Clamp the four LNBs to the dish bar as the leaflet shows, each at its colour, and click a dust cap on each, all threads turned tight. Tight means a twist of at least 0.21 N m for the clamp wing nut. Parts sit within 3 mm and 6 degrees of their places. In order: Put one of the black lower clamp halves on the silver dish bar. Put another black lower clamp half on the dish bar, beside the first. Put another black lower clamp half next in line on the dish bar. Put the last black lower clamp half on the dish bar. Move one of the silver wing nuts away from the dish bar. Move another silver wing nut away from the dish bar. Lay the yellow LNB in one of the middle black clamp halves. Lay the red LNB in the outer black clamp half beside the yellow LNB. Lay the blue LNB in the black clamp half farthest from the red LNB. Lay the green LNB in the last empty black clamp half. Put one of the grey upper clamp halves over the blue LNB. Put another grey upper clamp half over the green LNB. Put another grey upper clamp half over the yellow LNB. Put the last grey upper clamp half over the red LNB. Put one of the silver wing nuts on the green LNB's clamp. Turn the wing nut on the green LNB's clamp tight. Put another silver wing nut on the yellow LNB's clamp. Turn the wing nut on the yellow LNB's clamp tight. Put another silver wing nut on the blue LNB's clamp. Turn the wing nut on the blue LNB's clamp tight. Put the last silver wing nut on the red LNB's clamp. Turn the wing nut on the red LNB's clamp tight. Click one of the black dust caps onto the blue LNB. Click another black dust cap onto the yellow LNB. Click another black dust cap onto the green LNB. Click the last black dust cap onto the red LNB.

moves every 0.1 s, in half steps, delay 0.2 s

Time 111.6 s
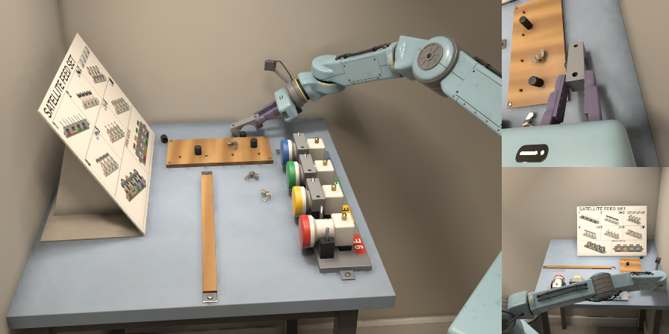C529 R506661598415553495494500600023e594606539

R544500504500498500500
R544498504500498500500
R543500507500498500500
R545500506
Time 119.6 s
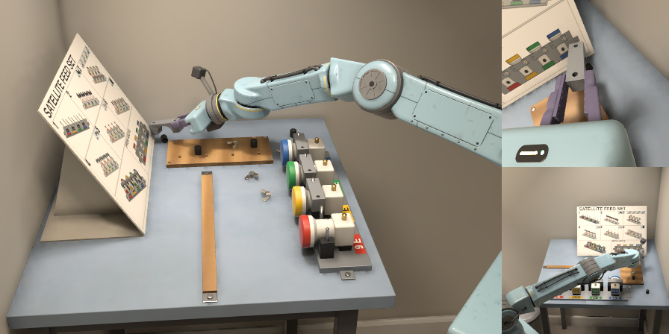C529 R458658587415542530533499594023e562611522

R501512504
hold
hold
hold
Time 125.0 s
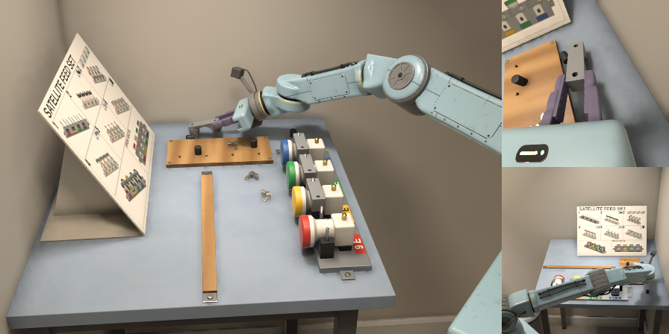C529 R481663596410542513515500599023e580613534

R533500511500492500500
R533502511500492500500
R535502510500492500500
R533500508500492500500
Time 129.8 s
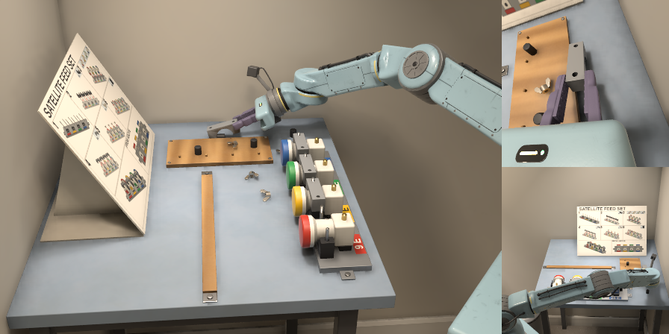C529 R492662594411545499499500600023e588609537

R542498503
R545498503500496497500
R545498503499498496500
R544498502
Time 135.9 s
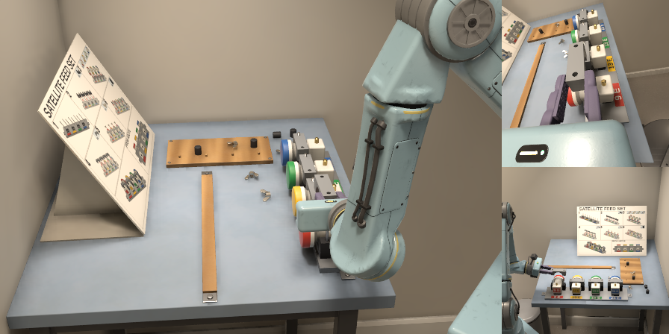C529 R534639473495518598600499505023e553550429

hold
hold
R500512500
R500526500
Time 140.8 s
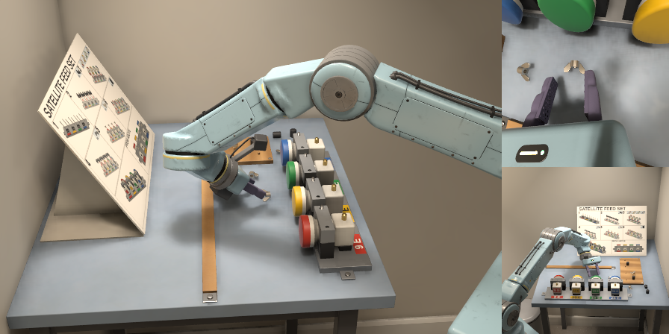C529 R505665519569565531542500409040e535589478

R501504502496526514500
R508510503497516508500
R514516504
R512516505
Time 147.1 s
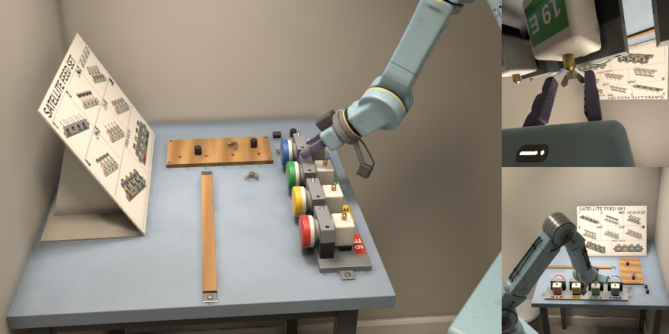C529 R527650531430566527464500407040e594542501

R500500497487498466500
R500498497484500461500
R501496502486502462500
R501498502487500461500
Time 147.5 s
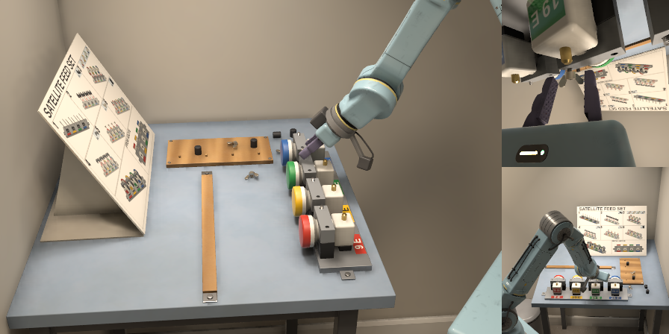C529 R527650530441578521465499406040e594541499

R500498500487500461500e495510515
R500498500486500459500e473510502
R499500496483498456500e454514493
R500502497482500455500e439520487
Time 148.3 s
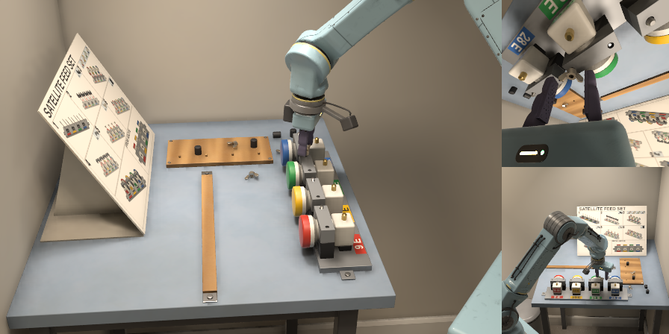C529 R526649531499600501463500407040e584546500

R514502549500516500500
R533500541500516500500
R542500521500514500500
R543500497500514500500
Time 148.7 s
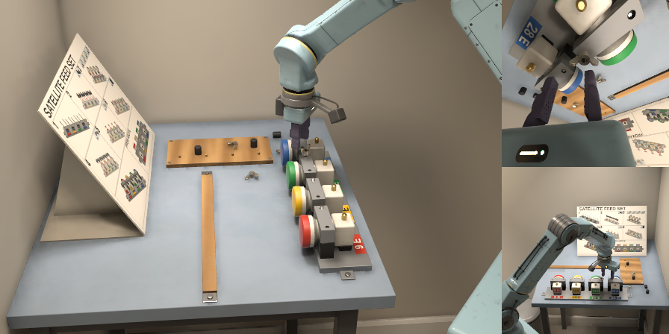C529 R525649539501600500454500411040e580550502

R538500480500514500500
R522500465500514500500
R503500458500514500500
R480500462500514500500
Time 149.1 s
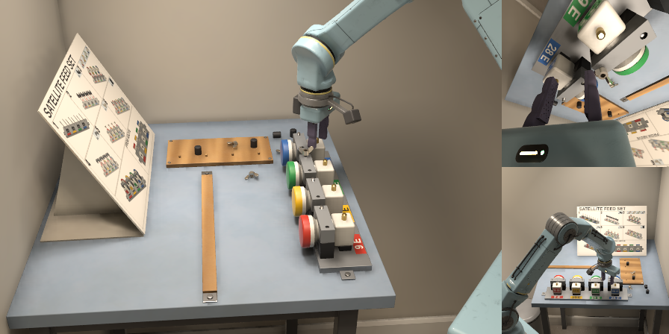C529 R534650538500600500444500417040e584547501

R465500472500516500500
R458500494500516500500
R461500516500514500500
R476500534500514500500
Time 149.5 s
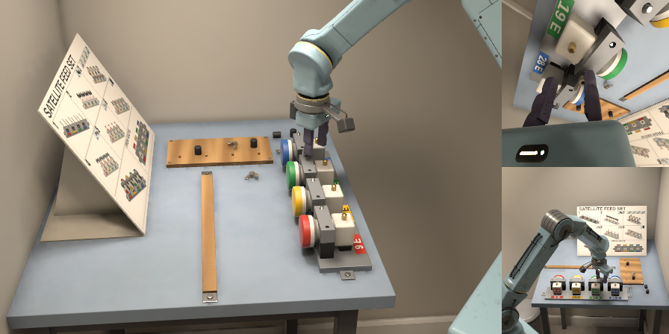C529 R529649531500600500435501424039e582545497

R494502542500514500500
R519502537500514500500
R536500527500514500500
R543500507500516500500
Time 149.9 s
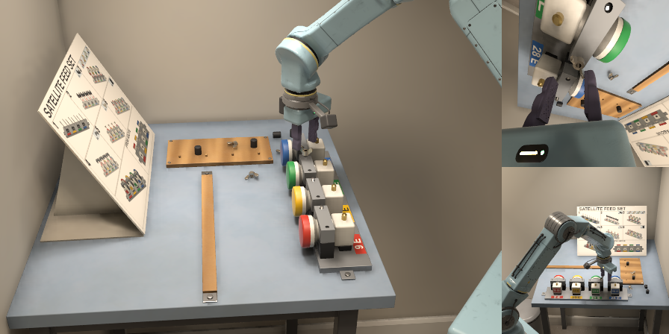C529 R526650538501600500427501431040e578549499

R541500486500516500500
R525500465500514500500
R507500457500514500500
R484500461500514500500
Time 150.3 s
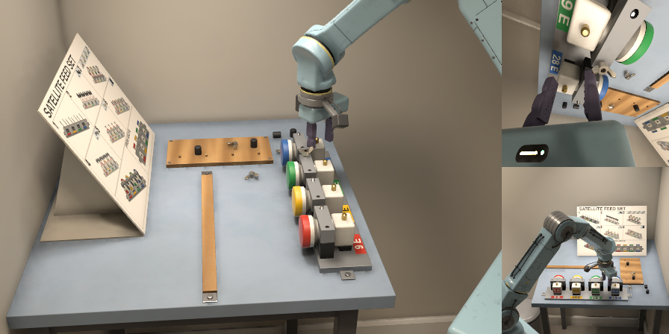C529 R534650538500600500419500441040e582547499

R466500474500514500500
R459500493499514498500
R462502512500512500500
R478502514500508500500
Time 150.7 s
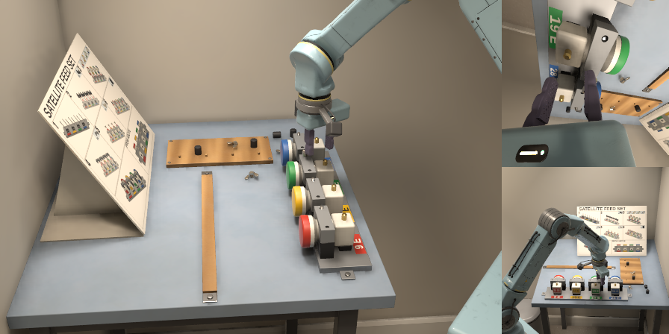C529 R530650531500600500413500450040e580544494

R492500507
hold
hold
R497500521500506500500
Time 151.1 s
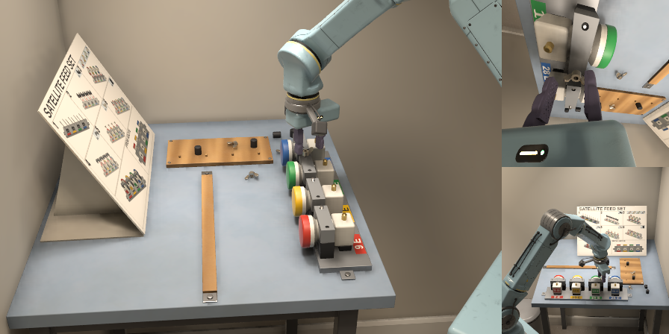C529 R526650533501600500411501454040e576547495

R497498537500514500500
R513500539501516502500
R532500525500514500500
R542500506500514500500
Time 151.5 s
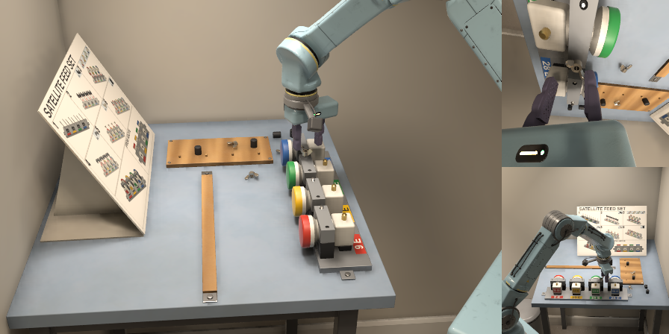C529 R526650537501600500409501459040e575549496

R543500489500516500500
R529500469500514500500
R509502458500514500500
R487502458500514497500
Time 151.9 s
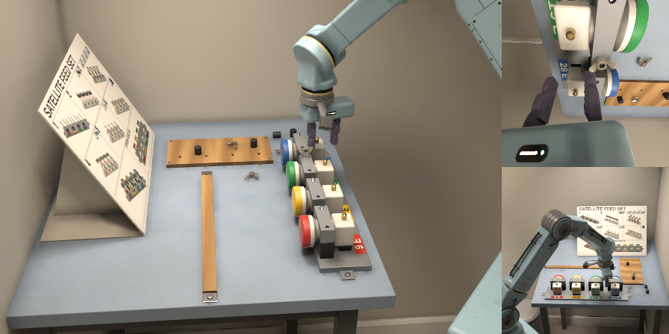C529 R534650538500600500404500471040e579546496

R470500468499514498500
R457500490500514500500
R457500508500514500500
R468500528500514500500
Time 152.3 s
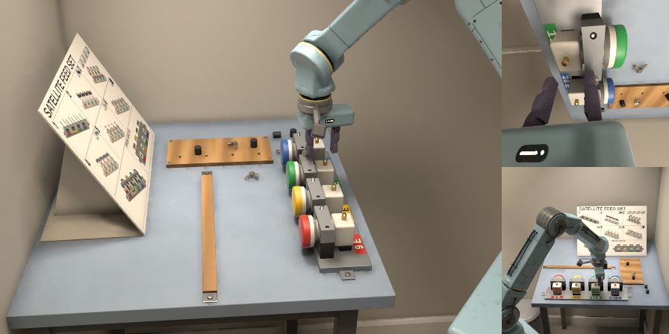C529 R531650531501600500402501482040e577544491

R489500542500514500500
R511500540501514502500
R529502530501516502500
R542502509500516500500
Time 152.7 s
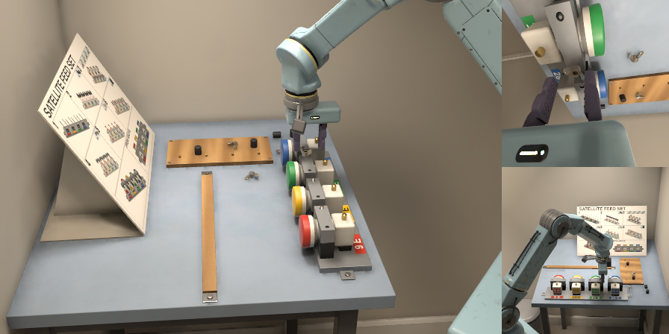C529 R526650536501600500400501491040e573548493

R543500489500514500500
R533500471500514500500
R513500460500514500500
R487500458500514500500
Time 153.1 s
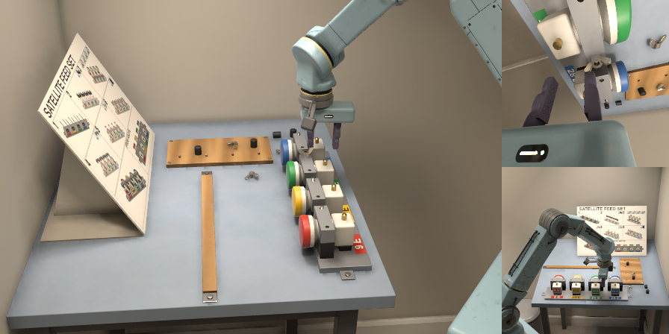C529 R534650538501600501400501504040e576546493

R470500465499514498500
R458500486499514498500
R458502507500514500500
R467502526500514503500
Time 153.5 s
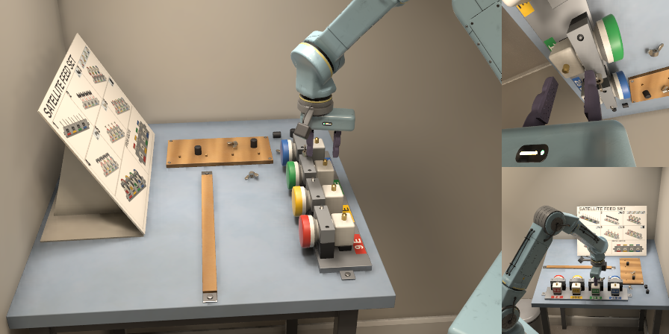C529 R531650530501600501401501516040e575544488

R484500540498514501500
R510500542500514500500
R527500535502514499500e516502518
R539500514500514500500e523490509
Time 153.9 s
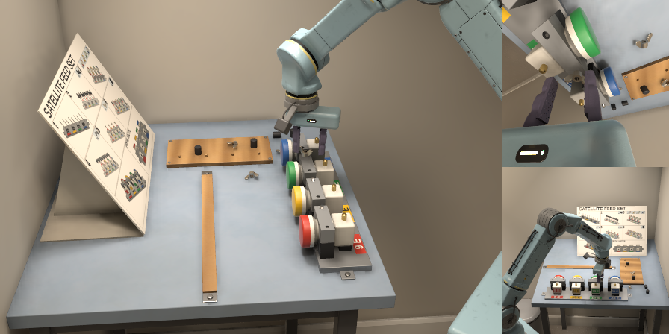C529 R525650535501600500403501525040e570548490

R543500492500516500500
R533500471500516500500
R518500460500514500500
R491500460500514500500
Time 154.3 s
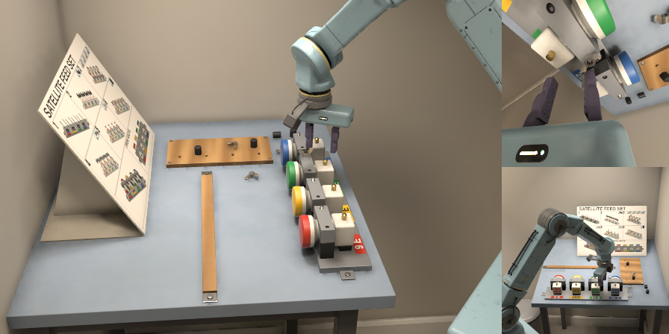C529 R534650537501600500407501537040e574546491

R473500465500514500500
R459500483500514500500
R457502506500512500500
R470502523500508500500
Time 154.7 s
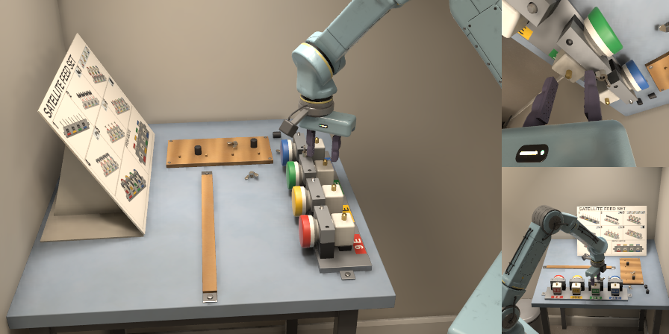C529 R531650530501600501412500548040e573544486

R486500536500508500500
R500502534498526501500
R508506522498548501479
R510506512501566502500
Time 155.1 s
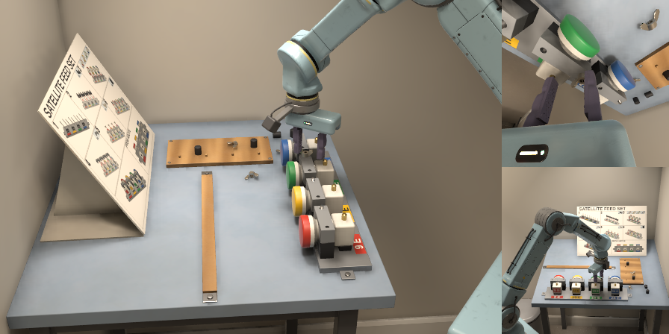C529 R526650535501600500417501555040e569548487

R509502508502576499500
R508500503500586500500
R510500502500594500500
R510500499500604500500
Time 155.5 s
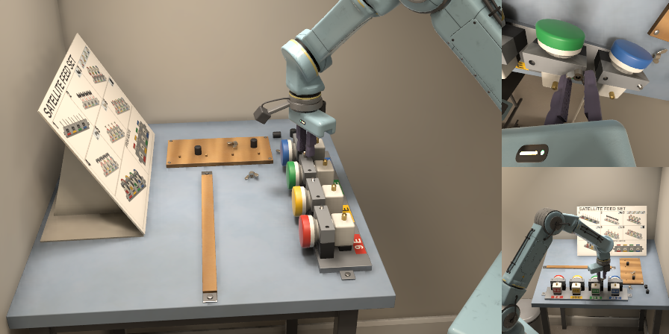C529 R528651537501600500456500590019e566549486

R510500499500612500500
R510500496500616500500
R509500495500606500500e475510471
R505500496500564500500
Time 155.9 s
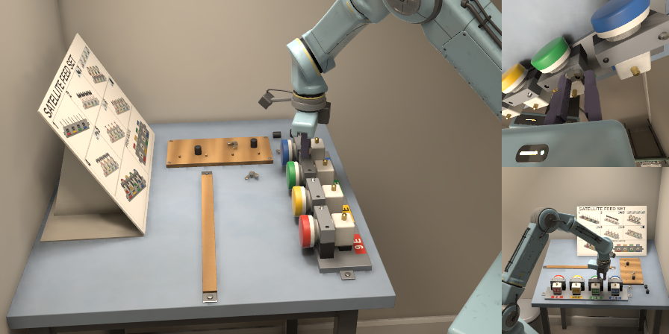C529 R530651538500600501535499594020e560551480

R500500497500526500497
R499500498500506500506
hold
hold
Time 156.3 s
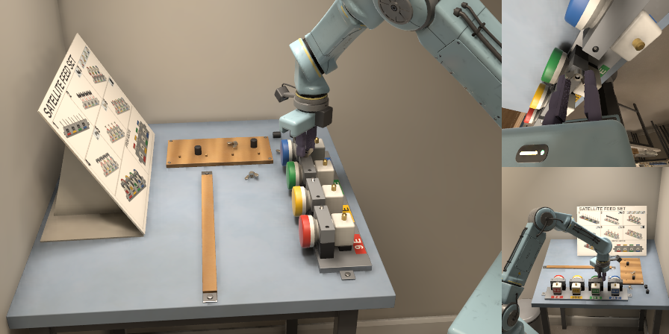C529 R531651537500600501568499574021e557552476

hold
R499500498499494498510
R499498498499486498507
R500498500500490500500
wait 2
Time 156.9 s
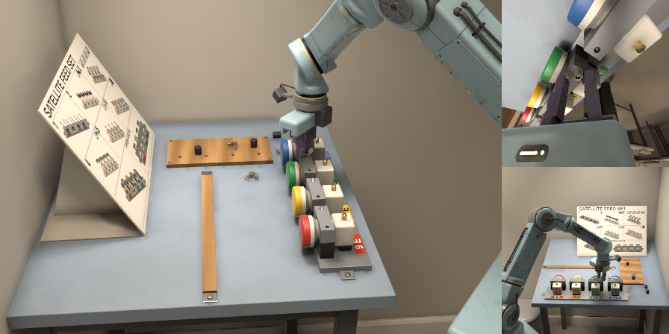C529 R530651537501600500563499577028e557552476

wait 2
R497482500500494500500
R490466501504482499513
R473470500513452497500
R457490500519422494500
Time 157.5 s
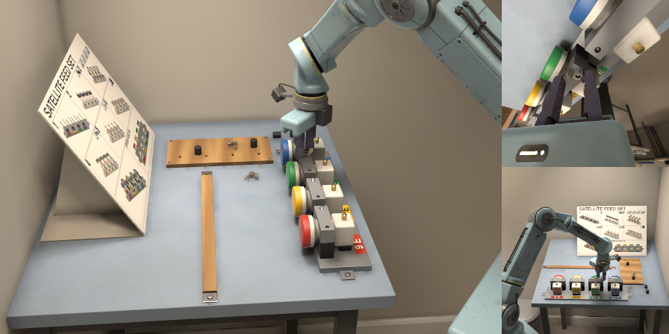C529 R530649537501600501561499579028e558551476

R450500501522408489500
R447498503524402485500
R445498500523400480500
R448500501523406478500
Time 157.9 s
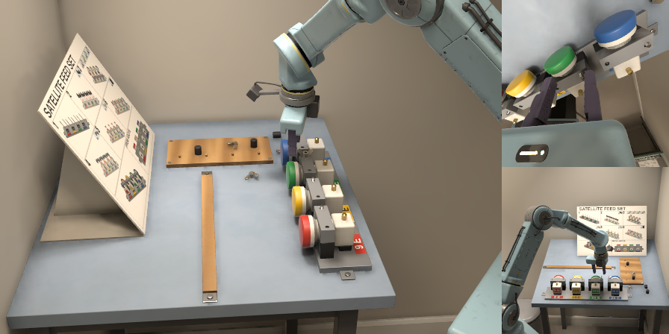C529 R522645538502599514514486598041e558550473

R446500502523406472500
R446500502522406468500
R448504501521410463500
R450514501521414460500
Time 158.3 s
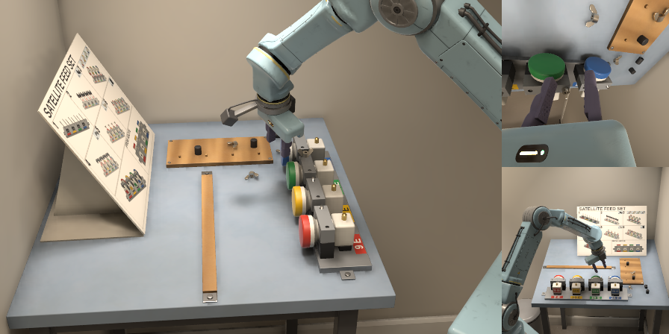C529 R510645538503595532440476576041e554553470

R453550501520424462500
R464582505515442468500e453562501
R478578511510466481500e464554510
R495550515
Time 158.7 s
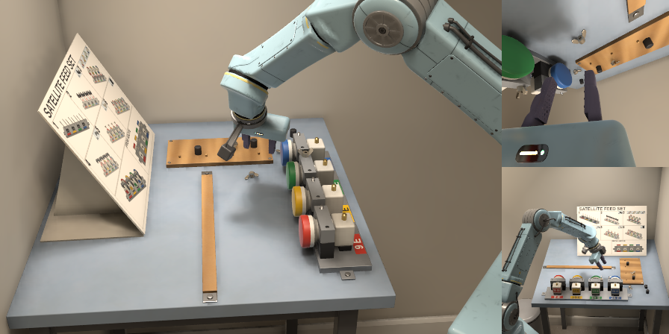C529 R499650538503588548402493520041e547560467

R502524511
R501508504500500500500
hold
hold
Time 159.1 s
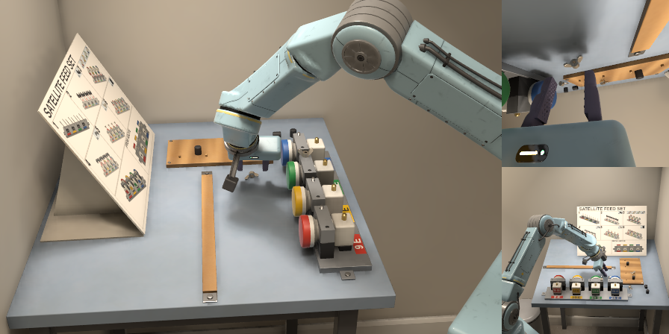C529 R496662541503585552400501504041e542568469

R504486507497514508500
R510472518492530515500
R521472530484550524500
R524480540479570531500
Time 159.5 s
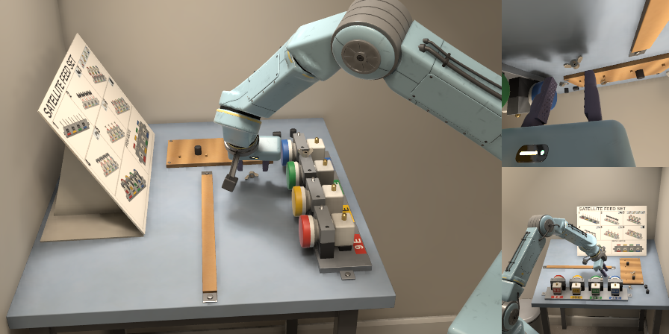C529 R497661541503586551400499508041e542568470

R528490547477582531500
R528498547475588529500
R531502548477590525500
R531502548479590521500
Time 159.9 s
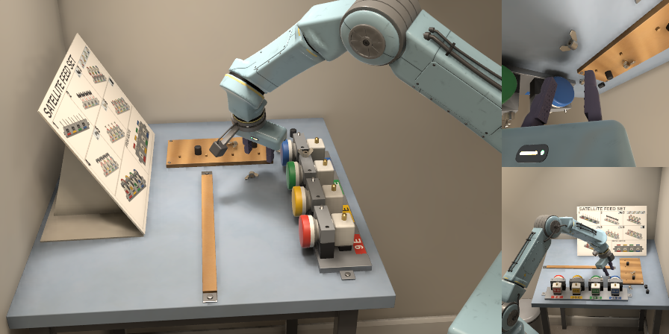C529 R502656549506593537418483555041e547567480

R529502549479592516500
R529502549479592510500
R529504546480588504500
R527506540483580502500
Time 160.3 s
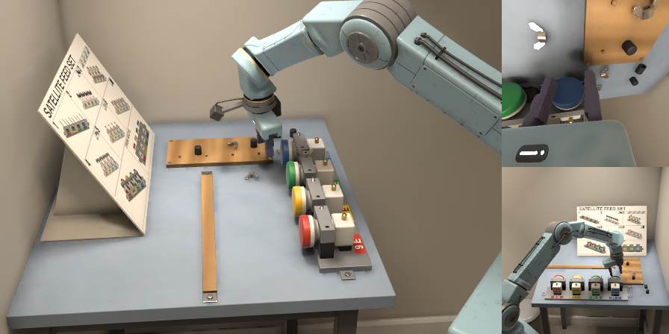C529 R508657560508598516477486596041e549574492

R518520527487554501500
R509532511494524500500
R504524502
hold
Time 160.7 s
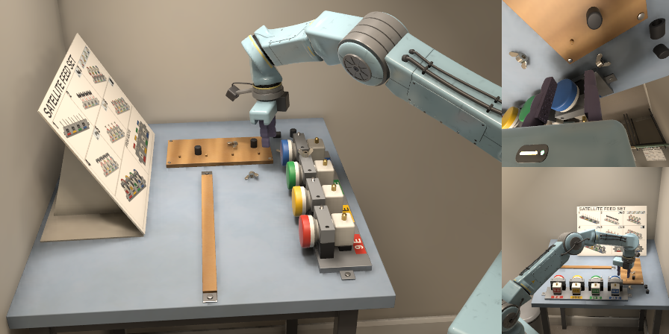C529 R514659568510599498534499594041e551585503

hold
R500500500500500500500
R499500498500498500500
R495500491503484500500
R489498481508466501500
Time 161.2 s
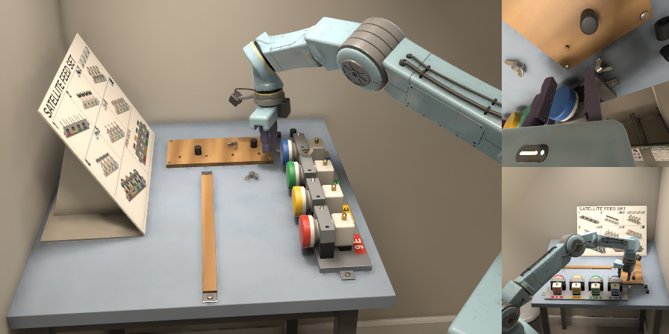C529 R514662568510599497537499593041e550587504

R482494468514442501500
R476494457517422498500e495442451
R472492450519414494500
R470492447521408490500
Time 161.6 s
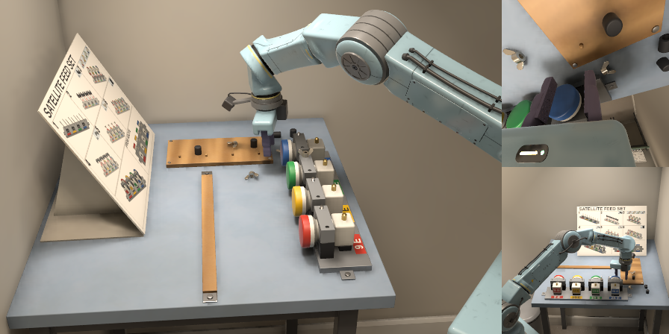C529 R512662564509599505512493599041e549581498

R470490447522408483500
R470490447524410479500
R468492445525410473500
R471492448525416471500
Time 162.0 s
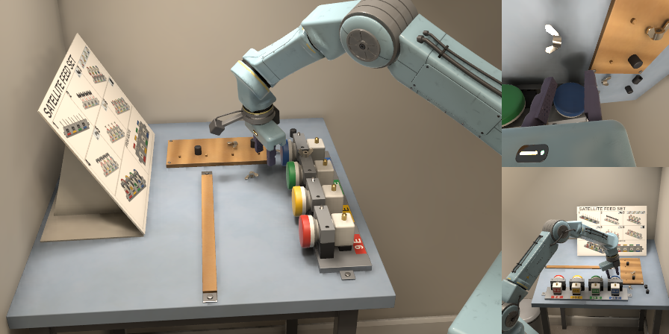C529 R506660553506596526445482582041e548570486

R472492450524418466500
R476496457524428466500
R482512479516452476500
R491524502508478488500
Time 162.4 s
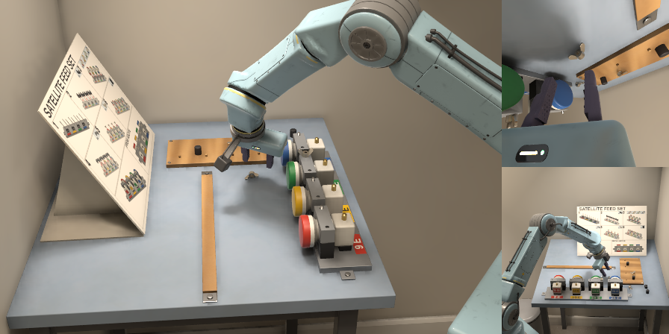C529 R499658542503589546404490525041e544565471

R499520511
hold
hold
hold
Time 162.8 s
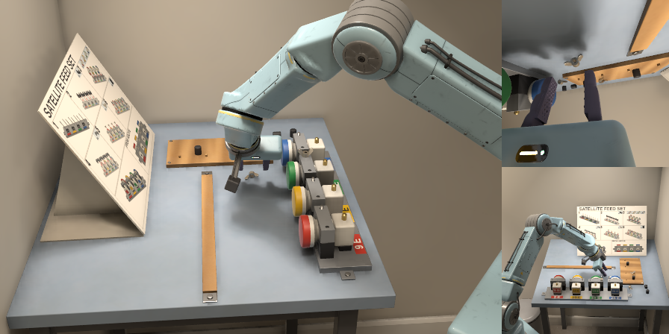C529 R496661540501585553400501502041e541568467

R500512506502500499500
R499524514
R500532518
R503530521501500502500
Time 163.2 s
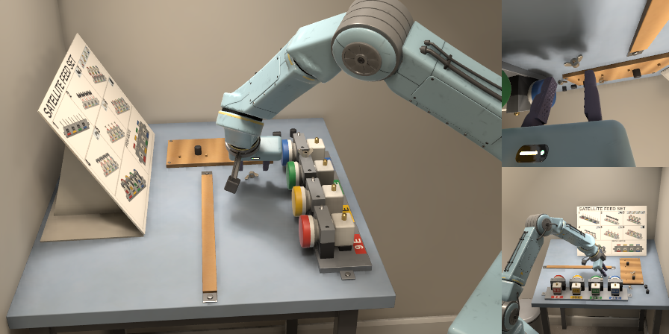C529 R496662540502584554400501502041e541569467

R503526516
R504518510
R502508506
hold
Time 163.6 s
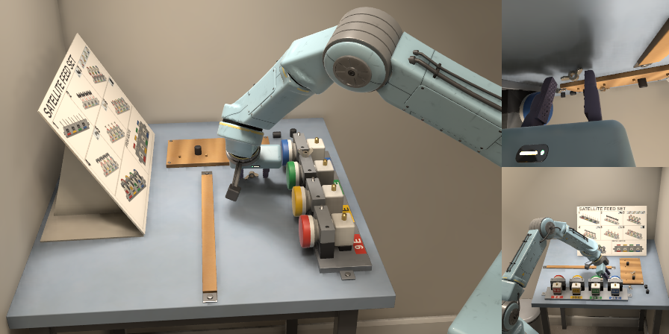C529 R497669544501584555400501502041e539574470

hold
R500500500500500500485
hold
hold
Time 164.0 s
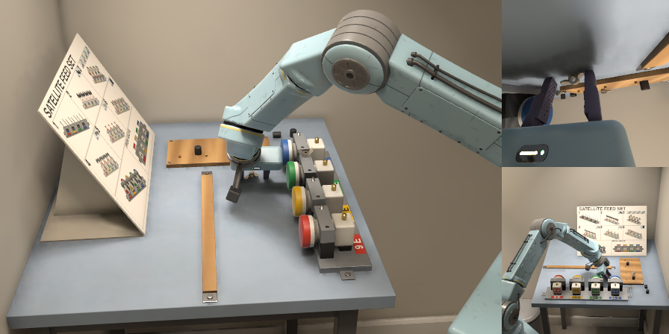C529 R497670545501584555400501502041e538575471

hold
hold
R500500500500500500491
hold
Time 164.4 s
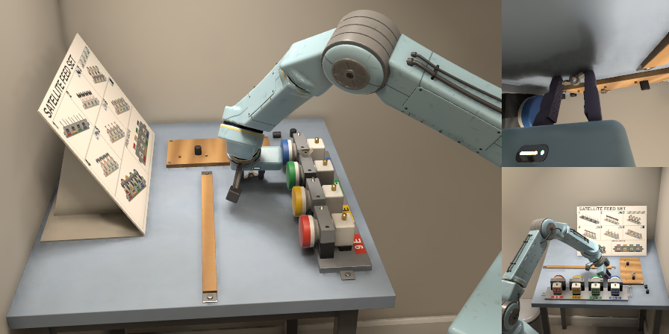C529 R497670545501584555400501502030e538575471

hold
hold
hold
R500480500
R503454497499500498500
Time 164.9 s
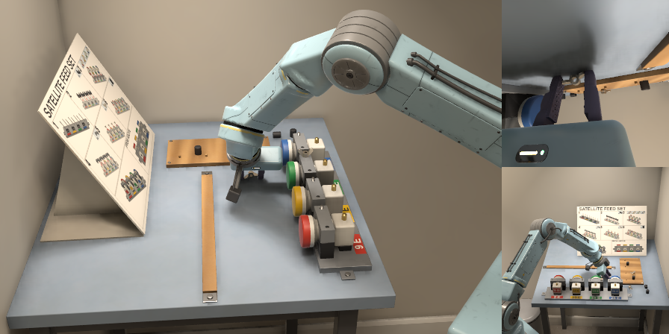C529 R497670545501584555400501502030e538575471

R509422492492496491500
R514402485486492483500
R525414471471486472500
R536438456457480460500
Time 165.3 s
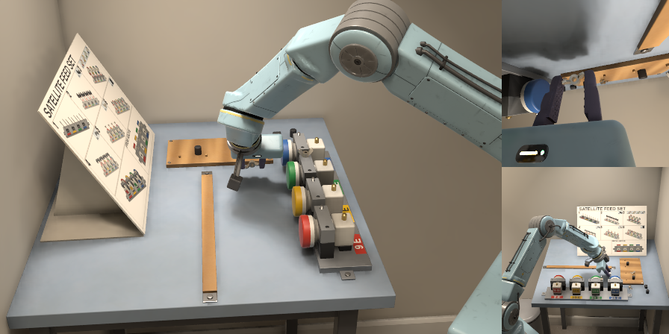C529 R498660544503585553400504500030e542568471

R543466449448474455500
R548488442439470455500
R551498440432468456500
R550500441431470460500
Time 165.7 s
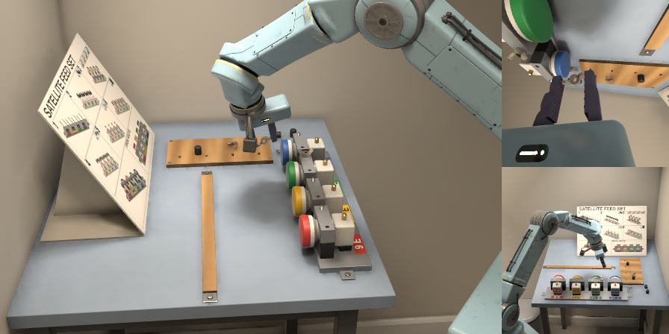C529 R505646535522593528406527482030e551559477

R551498437425470462500
R551496437423470466500
R550496438421474470500
R548494440420478475500
